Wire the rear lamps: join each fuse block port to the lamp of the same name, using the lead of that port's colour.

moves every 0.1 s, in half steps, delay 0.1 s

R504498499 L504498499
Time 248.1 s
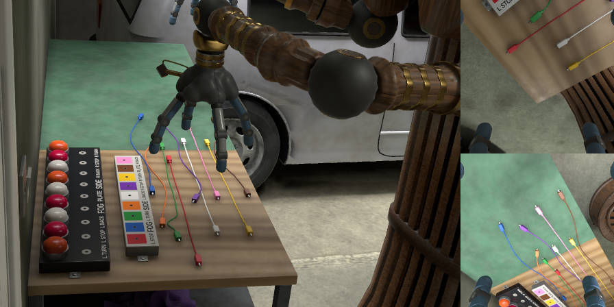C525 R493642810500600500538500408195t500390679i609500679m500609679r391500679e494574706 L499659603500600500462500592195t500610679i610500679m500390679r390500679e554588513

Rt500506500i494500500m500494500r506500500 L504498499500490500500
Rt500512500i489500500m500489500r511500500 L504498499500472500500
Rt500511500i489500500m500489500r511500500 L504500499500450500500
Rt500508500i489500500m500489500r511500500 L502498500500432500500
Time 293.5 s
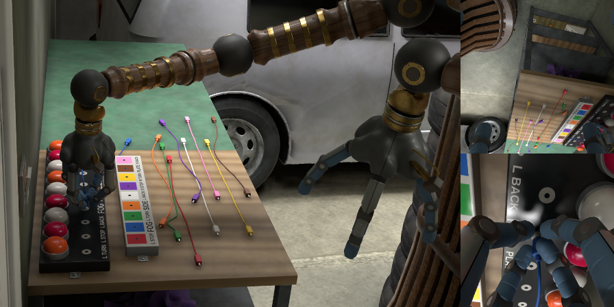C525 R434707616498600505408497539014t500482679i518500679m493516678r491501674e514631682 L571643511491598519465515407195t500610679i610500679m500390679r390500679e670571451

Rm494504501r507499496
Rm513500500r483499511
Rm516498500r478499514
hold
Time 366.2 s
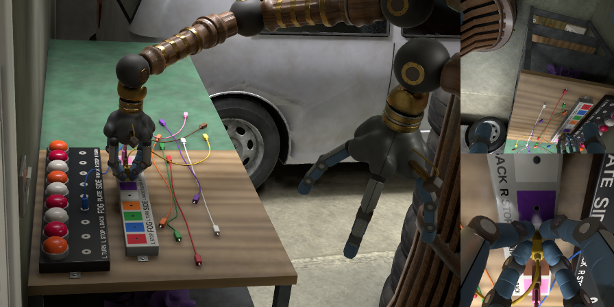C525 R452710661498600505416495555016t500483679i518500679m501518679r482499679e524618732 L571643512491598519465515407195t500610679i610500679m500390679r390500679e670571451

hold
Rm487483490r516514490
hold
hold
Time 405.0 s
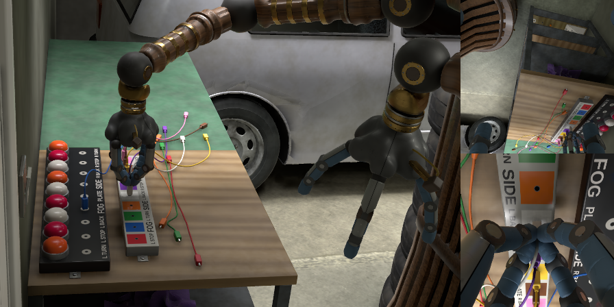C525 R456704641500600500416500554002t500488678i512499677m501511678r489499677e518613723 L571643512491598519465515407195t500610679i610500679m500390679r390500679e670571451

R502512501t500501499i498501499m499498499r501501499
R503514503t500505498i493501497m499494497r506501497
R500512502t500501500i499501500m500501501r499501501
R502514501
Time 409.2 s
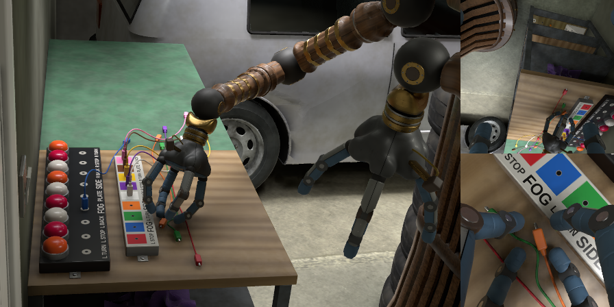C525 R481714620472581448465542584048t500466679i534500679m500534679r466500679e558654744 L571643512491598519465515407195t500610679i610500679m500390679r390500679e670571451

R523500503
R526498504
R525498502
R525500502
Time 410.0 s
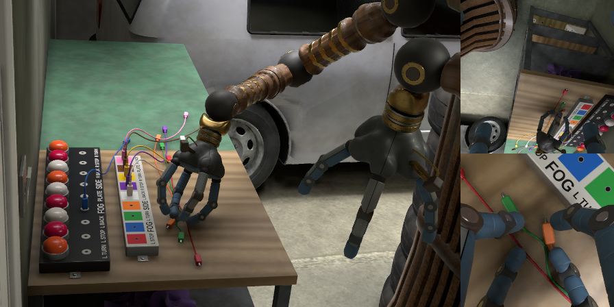C525 R489713620472581448465542584048t500466679i534500679m500534679r466500679e562655746 L571643512491598519465515407195t500610679i610500679m500390679r390500679e670571451

R500474516494486501500
R502474543492480502500
R506476568492474502500e517442562
R506484577490472502500e523442560
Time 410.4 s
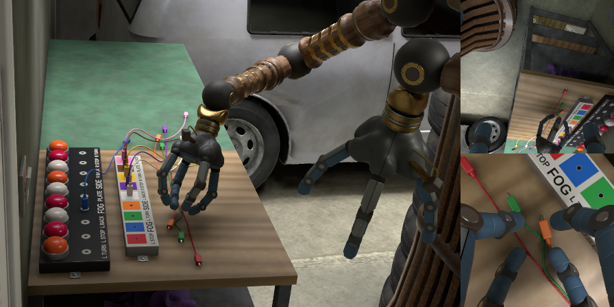C525 R489707626478579442455544578047t500466679i534500679m500533679r466500679e564647755 L571643511491598519465515407195t500610679i610500679m500390679r390500679e670571451

R507494570490474502500e523456546
R504500552492480502500
R504502532496486499500
R501500514498492499500
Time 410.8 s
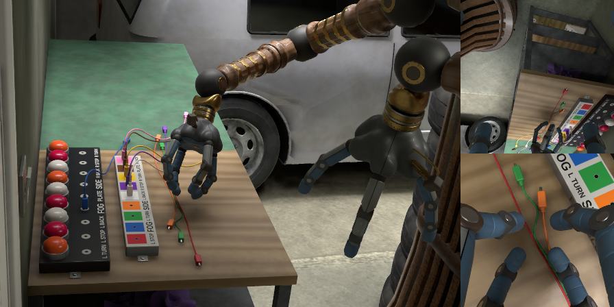C525 R491706639486574435441547566047t500466679i534500679m500533679r466500679e569640762 L571642512491598519465515407195t500610679i610500679m500390679r390500679e670571451

hold
hold
hold
R494508465502498501500
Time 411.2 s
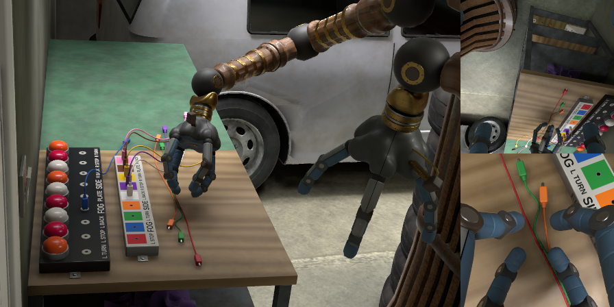C525 R491706640488574434440548564047t500466679i534500679m500533679r466500679e569640762 L571643512491598519465515407195t500610679i610500679m500390679r390500679e670571451

R480516427502494501500e433510450
R476522409504494501500e421512437
R476524415504496501500e434516438
R485524438e455518451
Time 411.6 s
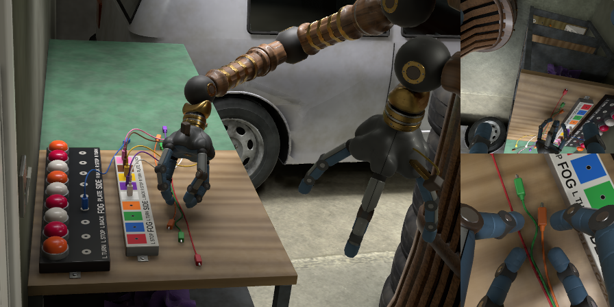C525 R486710625491576435438546563047t500466679i534500679m500533679r466500679e554643751 L570643512491598519465515407195t500610679i610500679m500390679r390500679e669571451

R494520465e478514468
R499510486499500502500
hold
hold
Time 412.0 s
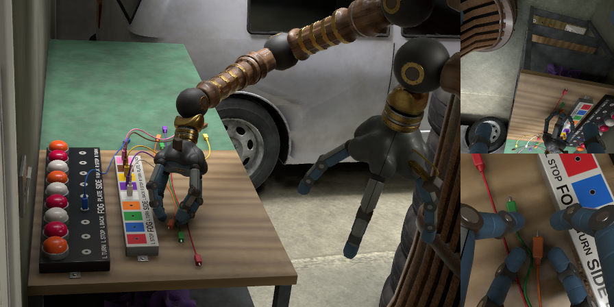C525 R484713618491576435437546563047t500466679i534500679m500533679r466500679e552645747 L571643512491598519465515407195t500610679i610500679m500390679r390500679e670571451

hold
R500506502t500502500i497500500m500497500r503500500
R499512504500500498500t500505500i495500500m500495500r505500500
R501512504i495500500r505500500
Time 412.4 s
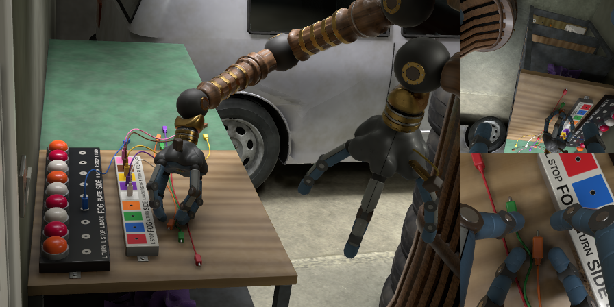C525 R484715618491576435437546563045t500467679i533500679m500532679r467500679e552645746 L571643512491598519465515407195t500610679i610500679m500390679r390500679e670571451

R501508506t500505500i495500500m500495500r505500500
R503504505t500505500i495500500m500495500r505500500
R503504505t500505500i495500500m500496500r505501500
R501506504t500505500i494500500m500495500r505501500
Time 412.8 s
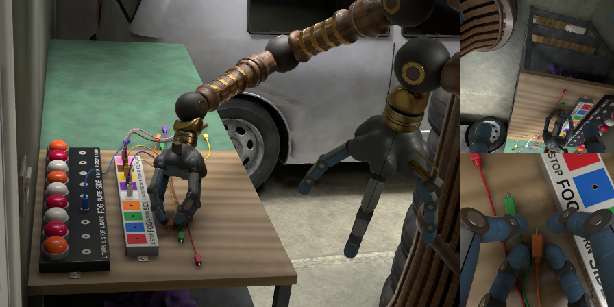C525 R484716618491576435437546563031t500474679i527500679m500526679r474499679e553646746 L571643512491598519465515407195t500610679i610500679m500390679r390500679e670571451

R501506504t500505500i494500500m499496500r505501500
R503504503t500505500i494500499m499496500r504501500
R503504503t500505500i494500499m499501500r504501500
Rt500505500i495500500m498502501r499502500
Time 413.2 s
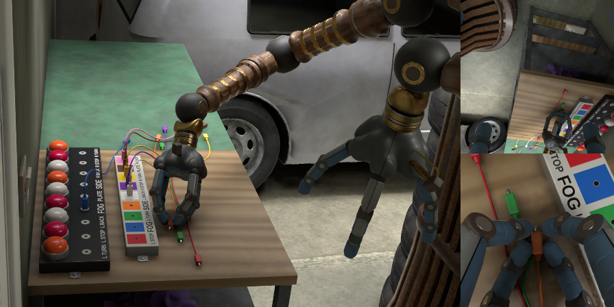C525 R484717619491576435437546563021t500480679i521500679m502521678r480498679e553646746 L571643512491598519465515407195t500610679i610500679m500390679r390500679e670571451

Rt500505500i495500500
Rt500505500i495500500
Rt500505500i495500500r498502501
Rt500505500i495500500
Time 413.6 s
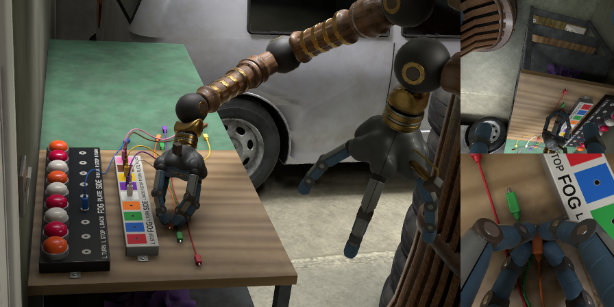C525 R484717619491576435437546563014t500487679i514500679m502520678r480498678e553646746 L571643512491598519465515407195t500610679i610500679m500390679r390500679e670571451

Rt500505500i494500500
R500498502502500500500t500494499i505500499m497497501r502502501
R500490502510500500500t500493499r503503501
R500478502520500499500m497496501
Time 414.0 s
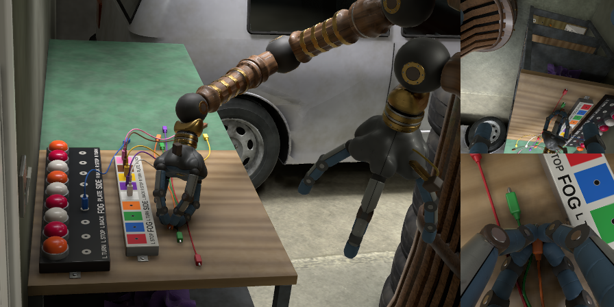C525 R484717619492577437437546563014t500487679i513500679m502520679r480498679e551645746 L571643512491598519465515407195t500610679i610500679m500390679r390500679e670571451

R502458501528500497500r504503499e433436485
R501442504534500496500m497495498e421418478
R501428506536500495500r505503498e419410470
R501422506536500495500e421406461
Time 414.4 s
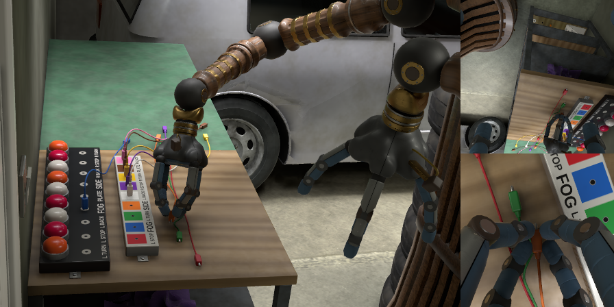C525 R484708621493589455438532572017t500482679i518500679m501519681r480499680e536629743 L571643512491598519465515407195t500610679i610500679m500390679r390500679e670571451

R500422508535500494500m496495497e425408452
R498422507537500493500r506504497e429410443
R489424507538500495500m496494497e433410436
R477430506536500495500e437412425
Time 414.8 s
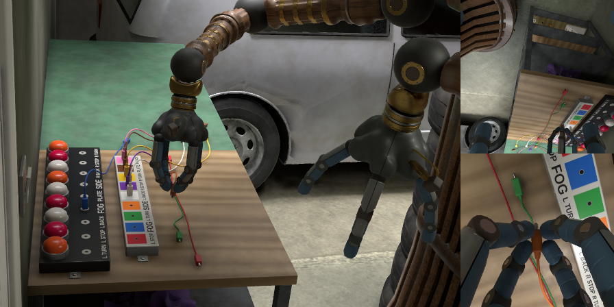C525 R484694623496597477439516578017t500482679i518500679m501519680r480499680e525614735 L571643512491598519465515407195t500610679i610500679m500390679r390500679e670571451

R458452504535500494500r506505496e442426413
R441476502537500493500m495493496
R434506497538500495500r507505496
R435528495536500495500
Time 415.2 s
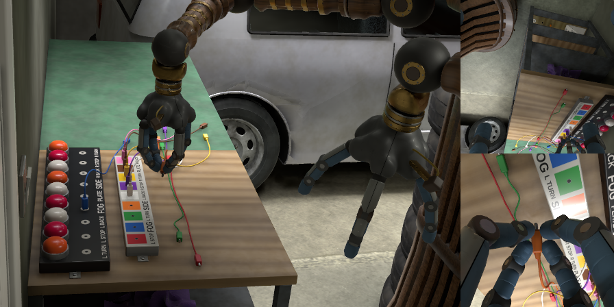C525 R473683624501600508440495580017t500482679i518500679m501519680r481499679e510597712 L571643512491598519465515407195t500610679i610500679m500390679r390500679e670571451

R441544494536500495500
R450554496536500497500m494493496r507506496e477510368
R462562497536500497500r508506496
R475562498536500497500m494492496
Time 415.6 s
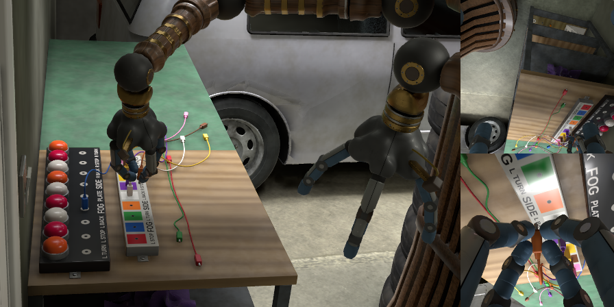C525 R461693624506594534439476576017t500482679i518500679m501519679r481499679e505599685 L571643511491598519465515407195t500610679i610500679m500390679r390500679e670571451

R487560499536498497500r508507496
R496548499533498498500
R502534501524498498500m493491496
R503520503516498498500
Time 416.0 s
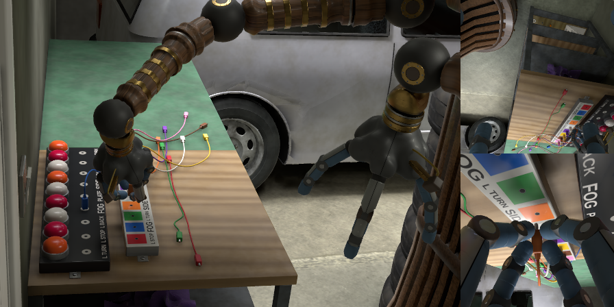C525 R458704623509582556438460568017t500482679i518500679m501519679r481499679e507608663 L571643511491598519465515407195t500610679i610500679m500390679r390500679e670570451

Rr509507496
Rm493491495r509508496
Rm493490495
hold
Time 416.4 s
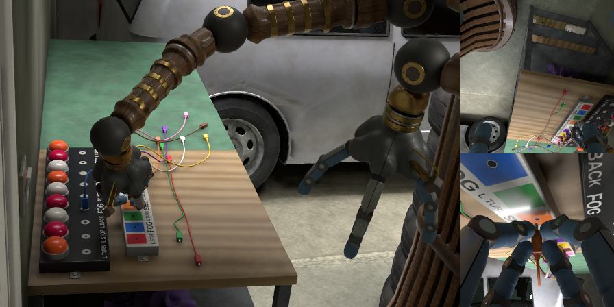C525 R458706624509579560438457565017t500482679i518500679m501519679r481499679e508609660 L571643512491598519465515407195t500610679i610500679m500390679r390500679e670571451

Rr510508495
hold
R501502506500502502500m492490494
R501508512m492489494
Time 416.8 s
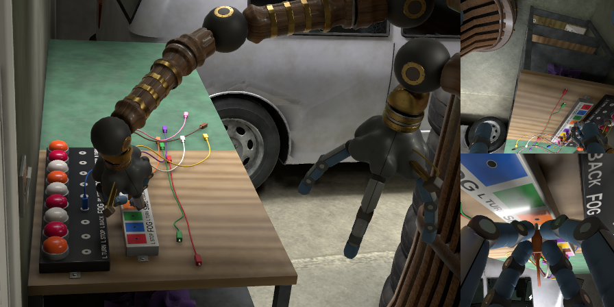C525 R458706623509579560438457565017t500482679i518500679m501519679r481499679e508609660 L571643511491598519465515407195t500610679i610500679m500390679r390500679e670571451

R501510514r511509495
R502508510
R504506507
R504504507m491489494r511509494
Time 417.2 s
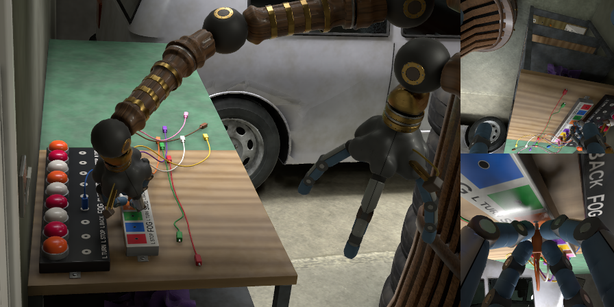C525 R458708625509579560438457566017t500482679i518500679m501519679r481499680e508610662 L571643512491598519465515407195t500610679i610500679m500390679r390500679e670571451

R503504505m491488494
R503506503
R502504501496500501500r511510493e501498496
R501502498492500502500r512510493
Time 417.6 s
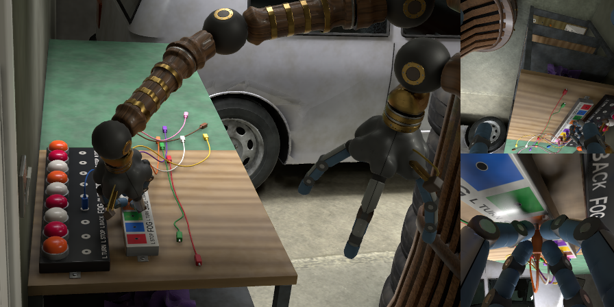C525 R458709626508579560438457566017t500482679i518500679m500519679r481499680e508610662 L571643511491598519465515407195t500610679i610500679m500390679r390500679e670570451

R501500496486500501500m491487493
R502500493480500503500
R501498498472500505500
R502496501468500504500m491486492r514509492
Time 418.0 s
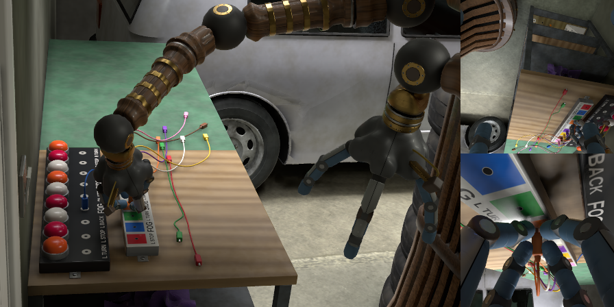C525 R458710624507586551439463570017t500482679i518500679m500519680r480500680e506608672 L571643511491598519465515407195t500610679i610500679m500390679r390500679e670570451

R502494508466500504500
R502494508464500505500e503498590
R504494507464500505500m491486492r515509492e506498587
R504494507466500504500
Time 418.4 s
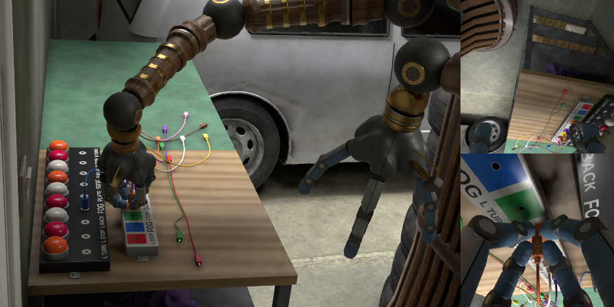C525 R458709624503596528440480577017t500482679i518500679m501519679r480500679e507607692 L571643512491598519465515407195t500610679i610500679m500390679r390500679e670571451

R502494508468502504500m491486492
R502496508472502503500m490485492
R501498506482500502500r516508491
hold
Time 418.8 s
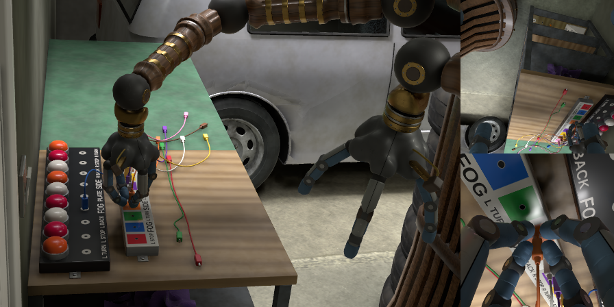C525 R458708624500600507441495581016t500482679i518500679m501518679r480500679e511610706 L571643512491598519465515407195t500610679i610500679m500390679r390500679e670571451

hold
Rr517509491
hold
hold
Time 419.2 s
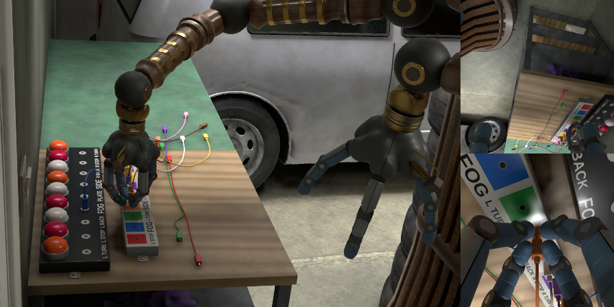C525 R458708624500600506441496580016t500482679i518500679m501518679r481499679e511610706 L571643511491598519465515407195t500610679i610500679m500390679r390500679e670571451

Rm489485492
R503500503
R505500505r517510490
R504502507
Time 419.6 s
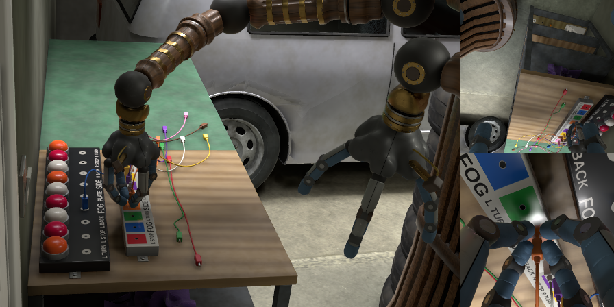C525 R458708624500600506441496580016t500482679i518500679m501518679r481499679e511610707 L571643512491598519465515407195t500610679i610500679m500390679r390500679e670571451

hold
R499502506r517511490
R499502504
R499504502m488485491r517511490
